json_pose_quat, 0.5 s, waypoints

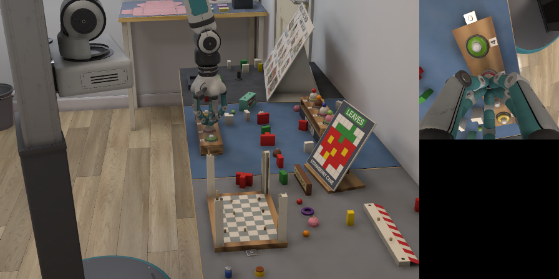R 401 -33 71, 0 0 -100, -7 100 0, 9, tips 0 -14 144, 11 -4 144, 7 9 144, -7 10 144, -12 -4 144. Base. Camera -121 -1567 756, 29 86 -42, 94 -33 -3
{"arm": {"position": [0.401, -0.033, 0.071], "rotation": [0.000, -0.034, 0.999, 0.001], "gripper": 0.009, "thumb": [0.000, -0.014, 0.144], "index": [0.011, -0.004, 0.144], "middle": [0.007, 0.009, 0.144], "ring": [-0.007, 0.010, 0.144], "little": [-0.012, -0.004, 0.144]}, "base": [0.000, 0.000, 0.000]}

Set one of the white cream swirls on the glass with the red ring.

{"arm": {"gripper": 0.000, "thumb": [0.000, -0.008, 0.147], "index": [0.007, -0.002, 0.147], "middle": [0.005, 0.006, 0.146], "ring": [-0.005, 0.005, 0.147], "little": [-0.008, -0.003, 0.147]}}
